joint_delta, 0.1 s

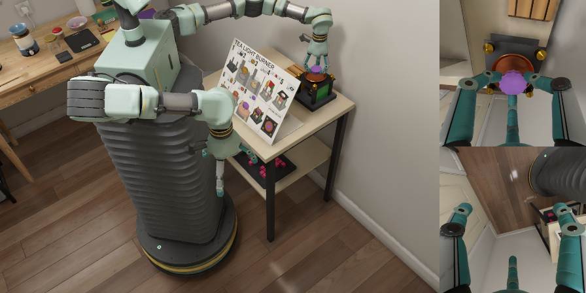R joints -17 137 15 116 -72 77 99, 389 -346 392, 0 0 -100, 0 100 0, 142, tips 0 -82 147, 71 41 147, -71 41 147. L joints 87 42 -99 54 -113 95 67, 608 414 165, 0 0 -100, 11 99 0, 42, tips 0 30 146, 25 -14 146, -24 -15 146. Torso joints 448. Base. Camera 599 -975 1235, -22 63 -75, 97 22 -10

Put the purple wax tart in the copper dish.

L486499503499499486507485t500492497i489506496m511506496 B500500500
